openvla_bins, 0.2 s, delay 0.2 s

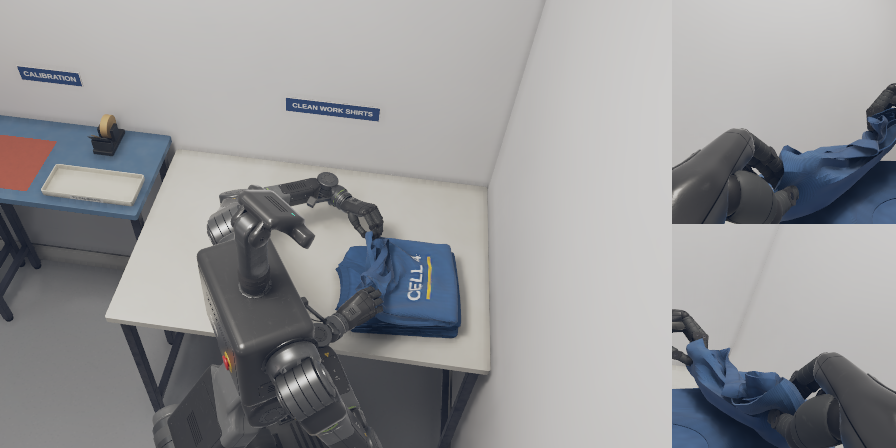R 93 201 1834, 42 -8 90, 66 -65 -37, 2, tips 20 42 123, 20 62 127, 4 57 126, -13 52 122, -28 53 109. L 104 42 1971, 39 92 4, -65 25 72, 1, tips 19 -43 122, 19 -59 125, 4 -57 125, -12 -53 122, -27 -54 109. Base. Camera 2444, 4 -65 -76

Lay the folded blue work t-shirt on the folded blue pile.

127 129 129 128 129 125 0 128 128 128 128 128 128 128 128 128 128 128 128 128 128 128 127 129 129 128 131 128 0 128 128 128 128 128 128 128 128 128 128 128 128 128 128 128 128 128 128
